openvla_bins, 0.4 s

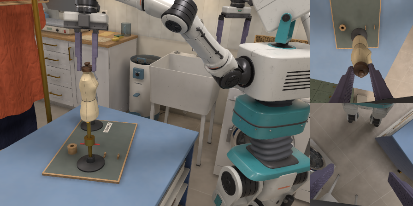R 367 -291 1289, -6 90 43, -94 9 -32, 128. L -218 -115 856, -5 98 21, 100 4 5, 34. Base. Camera 662, 6 -90 -42

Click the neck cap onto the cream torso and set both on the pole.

128 128 128 128 128 128 255 126 134 124 128 126 127 48 128 128 128
